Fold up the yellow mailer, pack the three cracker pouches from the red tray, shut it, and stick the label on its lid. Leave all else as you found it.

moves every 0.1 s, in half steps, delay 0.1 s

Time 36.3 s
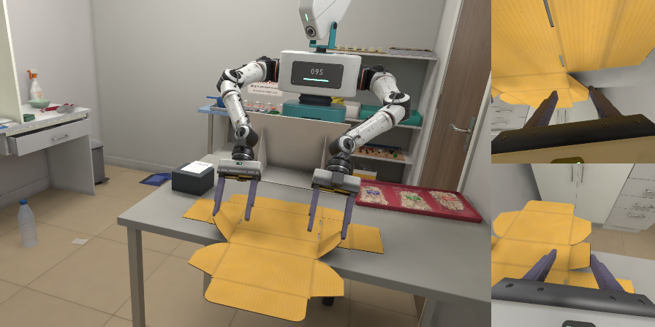C519 R499617475490572431403509523062e487536587 L558617461477574437597510477056e629544548

R545492491499482492479 L454490510504506521500
R546508493500474497500 L459508511506508525500
R548528494500470500500 L459524511508508529500
R543538493498472499500 L463536509508508526500
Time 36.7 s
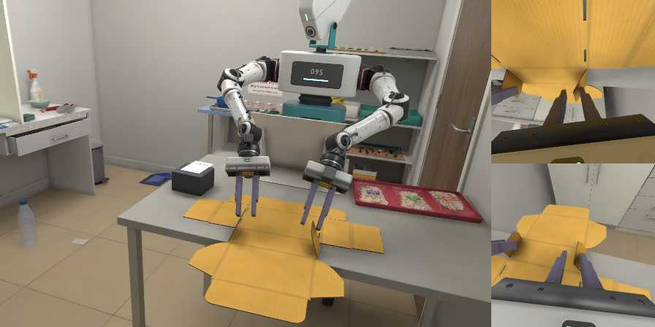C519 R509617474504572430401514509032e488539587 L548617464462572441593527473032e629547549

R532540494500482500500 L472536506505504519500
R518536496 L484530505503502515500
R510528497 L490522503
R504516498 L497512500502500501500
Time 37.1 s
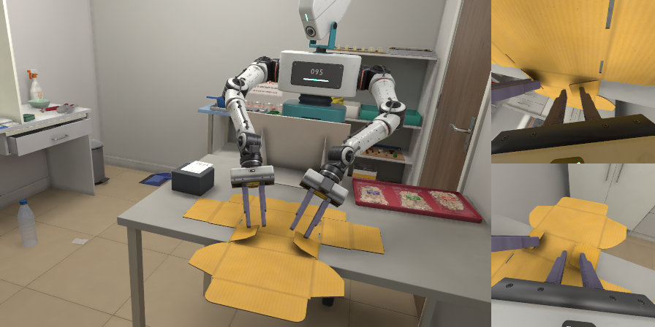C519 R515625473511572431401514498032e493547586 L543624465451568445587540472032e627553551

R497492500500504497500 L501490498499498494500
R492468501498508496500 L507468498497496490500
R483440502498514496500e473442499 L514442495495496486500e515452484
R475424506501518496505 L524428496496496479505
